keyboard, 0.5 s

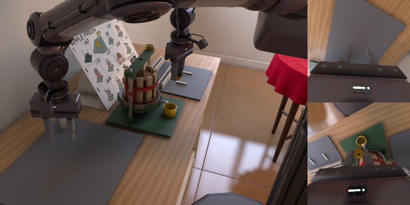R 106 480 919, 0 100 0, -59 0 -81, 29. L -218 500 588, 0 100 0, -100 0 -2, 42. Base. Camera 663, 3 55 84, 100 -5 0

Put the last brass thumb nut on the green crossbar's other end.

R> a54 r42 s36 q20 x6
